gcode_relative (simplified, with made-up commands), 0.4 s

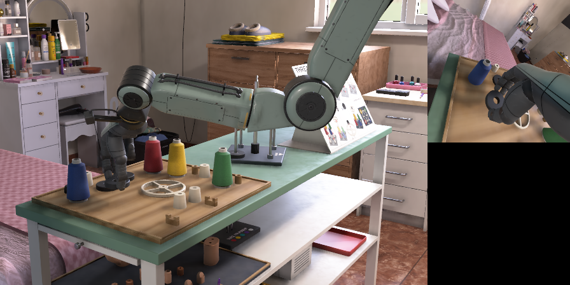R 629 206 70, 3 -2 -100, 85 -53 3, 49, tips 19 19 148, 31 87 150, 8 87 150, -13 50 70. Base. Camera -245 1083 464, 55 -80 -25, -82 -57 1

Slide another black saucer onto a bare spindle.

G91 G1 X13.9 Y-74.1 Z45.7 A-1.3 B0.3 C-9.4 S34.1
M100 (ring) 0.0 2.7 -2.0
